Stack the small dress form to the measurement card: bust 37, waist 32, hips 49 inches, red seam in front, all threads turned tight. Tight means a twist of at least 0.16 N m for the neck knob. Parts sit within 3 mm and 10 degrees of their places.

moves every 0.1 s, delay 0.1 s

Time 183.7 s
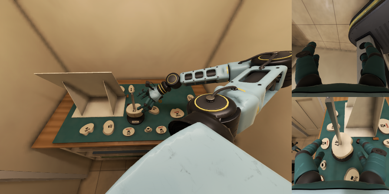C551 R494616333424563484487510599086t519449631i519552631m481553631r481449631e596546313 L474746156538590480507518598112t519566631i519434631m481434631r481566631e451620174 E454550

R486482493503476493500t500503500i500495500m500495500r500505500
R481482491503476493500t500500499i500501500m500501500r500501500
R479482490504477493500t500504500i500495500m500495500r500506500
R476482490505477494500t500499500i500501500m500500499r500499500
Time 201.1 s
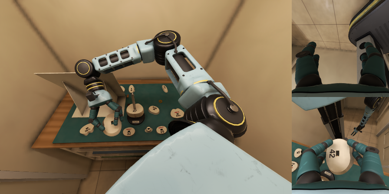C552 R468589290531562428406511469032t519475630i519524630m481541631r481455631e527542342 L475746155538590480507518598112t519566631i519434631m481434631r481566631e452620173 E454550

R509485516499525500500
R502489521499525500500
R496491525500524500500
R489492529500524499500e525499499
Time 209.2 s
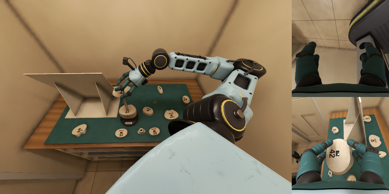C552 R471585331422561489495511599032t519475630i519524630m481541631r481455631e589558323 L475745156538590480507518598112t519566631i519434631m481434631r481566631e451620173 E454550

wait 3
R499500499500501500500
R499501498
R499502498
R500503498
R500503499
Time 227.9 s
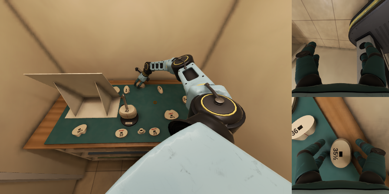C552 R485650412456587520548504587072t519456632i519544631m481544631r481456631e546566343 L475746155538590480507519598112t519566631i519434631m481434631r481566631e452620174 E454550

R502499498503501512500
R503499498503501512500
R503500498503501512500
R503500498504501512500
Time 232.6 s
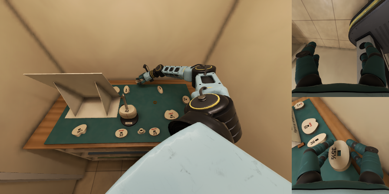C552 R487637411427561530547514587028t519477630i519522629m481536631r481462631e565572336 L475745155538590480507519598112t519566631i519434631m481434631r481566631e451620173 E454550

R498433484500491501500
R497433478500489500500
R495435472500488500500
R493439465500486500500
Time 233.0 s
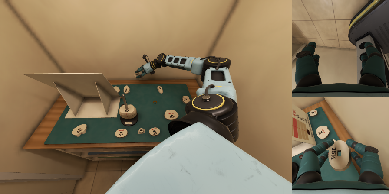C552 R486613405424561522537513592028t519477630i519522629m481536631r481462631e574561334 L475745155538590480507519598112t519566631i519434631m481434631r481566631e451620172 E454550

R492442459500485500500
R491448452500483500500
R490453447500483500500
R489460442500482501500
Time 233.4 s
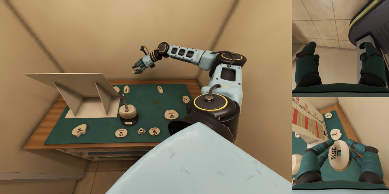C552 R483596391421561509521513597028t519477630i519521629m481536631r481462631e580555331 L475745155538590480507519598112t519566631i519434631m481434631r481566631e451620172 E454550

R488466439499483501500
R487471436499483501500
R487476434499485500500
R487480432500487500500
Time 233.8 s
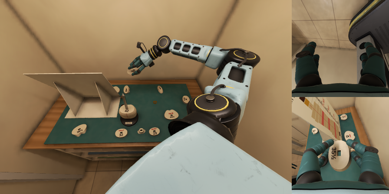C552 R480587374421561497506513599028t519477630i519521629m481536631r481462631e583553328 L475745155538590480507519598112t519566631i519434631m481434631r481566631e451620172 E454550

R487485431500490500500
R487489430
R487492430
R487496432
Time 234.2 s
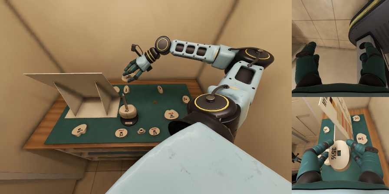C552 R476582350421561490497512599028t519477630i519521629m481536631r481462631e588548323 L475745156538590480507519598112t519566631i519434631m481434631r481566631e451620173 E454550

R488500438
R490505449
R493508463
R496507477
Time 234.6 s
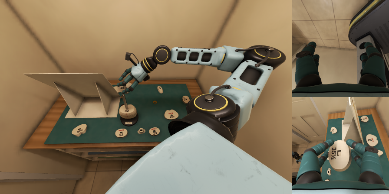C552 R473583334421561489496512599028t519477630i519521629m481536631r481462631e590547321 L475745156538590480507518598112t519566631i519434631m481434631r481566631e451620173 E454550

hold
hold
hold
hold
hold
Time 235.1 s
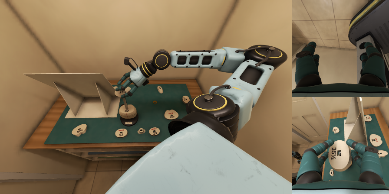C552 R472584330421561489496513599028t519477630i519521629m481536631r481462631e590546321 L475745156538590480507518598112t519566631i519434631m481434631r481566631e451620173 E454550

hold
R500500500
R500501500
hold
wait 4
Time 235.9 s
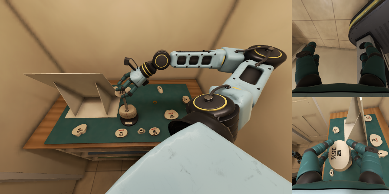C552 R472585330421561488496513599028t519477630i519521629m481536631r481462631e590546321 L475745156538590480507518598112t519566631i519434631m481434631r481566631e451620173 E454550

R499500499
R497500498
R496500498
R496501498
R496501498500501500500
R498501498
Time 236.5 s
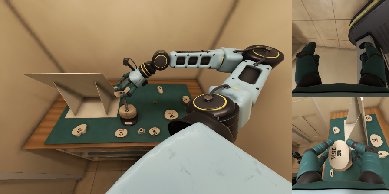C552 R471585330421561488496513599028t519477630i519521629m481536631r481462631e590547322 L475745156538590480507518598112t519566631i519434631m481434631r481566631e451620173 E454550

R499501498
R500502499
R500503499
R500505499
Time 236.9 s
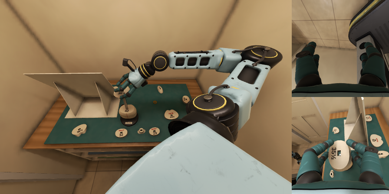C552 R471586330421561489496513599028t519477630i519521629m481536631r481462631e589547322 L475745156538590480507518598112t519566631i519434631m481434631r481566631e451620173 E454550

R500508499
R500511499
R500512499
R500512499
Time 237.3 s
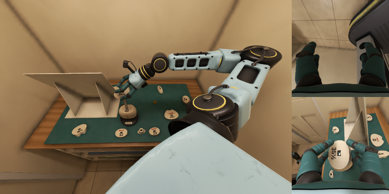C552 R471588330421561489496513599028t519477630i519521629m481536631r481462631e589547323 L475745156538590480507518598112t519566631i519434631m481434631r481566631e451620173 E454550

R500513499
R500519499
R500528499
R500541499
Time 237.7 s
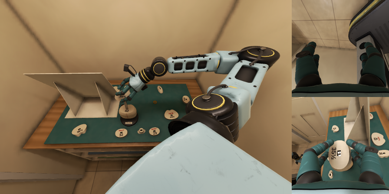C552 R471592330421561489496513599028t519477630i519521629m481536631r481462631e589548323 L475745156538590480507518598112t519566631i519434631m481434631r481566631e451620173 E454550

R500552499
R500558499
R500557499
R500548499
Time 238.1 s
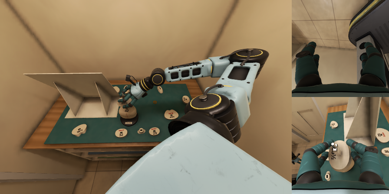C552 R471607330421560489496513599028t519477630i519521629m481536631r481462631e586551326 L475745156538590480507518598112t519566631i519434631m481434631r481566631e450620173 E454550

R500536499
Rt500494501i500506501m500496500r500505500
Rt500484501i500517502m500504500r500497500
Rt500478501i500523502m500510500r500492500
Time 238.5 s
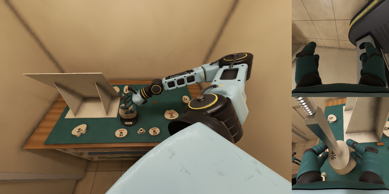C552 R471620329421560489496513599030t519476630i519522630m481536631r481462631e583555328 L475745155538590480507518598112t519566631i519434631m481434631r481566631e450620172 E454550

Rt500483500i500520501m500510500r500491500
Rm500508500
Rm500504500r500497500
hold
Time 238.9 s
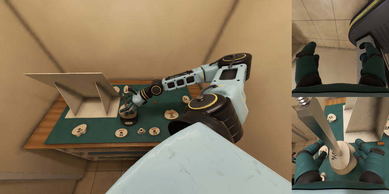C552 R471621330421561489496513599073t519455631i519545632m481545631r481454631e583556329 L475745156538590480507518598112t519566631i519434631m481434631r481566631e451620173 E454550

Rt500499500
R505495500
R514488500
R527479500t500505500i500496500m500495500r500504500e521476480
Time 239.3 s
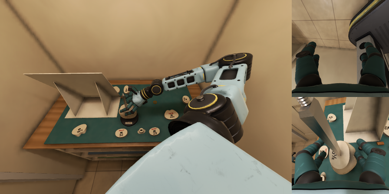C552 R472620330421561489496513599077t519454631i519547631m481547631r481453631e584554328 L475745156538590480507519598112t519566631i519434631m481434631r481566631e451620172 E454550

R538470500500499500500
R533460499500496500500r500504500
R514451496501491501500t500502500i500497500m500497500r500503500
R489447493502487501500t500506500i500492500m500491500r500509500
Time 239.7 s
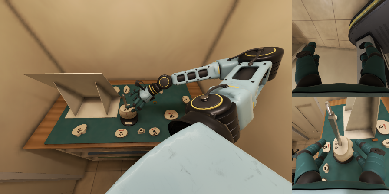C552 R482611330422561488495513599069t519458631i519543631m481542631r481457631e591547320 L475745156538590480507518598112t519566631i519434631m481434631r481566631e451620173 E454550

R468447491503484501500t500500501i500499500m500499500r500501500
R456450491503484500500t500499500
R451451491503485500500t500497500
R452452491502487501500m500502500
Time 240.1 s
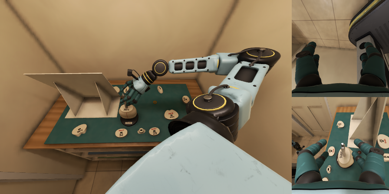C552 R473595327425561477478510597065t519459631i519541631m481540631r481459631e589548322 L475745156538590480507518598112t519566631i519434631m481434631r481566631e451620173 E454550

R456453492502489501500
R464458492502491502500
R474464493502493501500
R484474495501495501500
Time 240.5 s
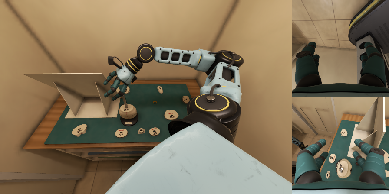C552 R459579324428562468465507593067t519458631i519542631m481541631r481459631e573557335 L475745155539590480507519598112t519566631i519434631m481434631r481566631e451620173 E454550

R492485497
R497493498
hold
hold
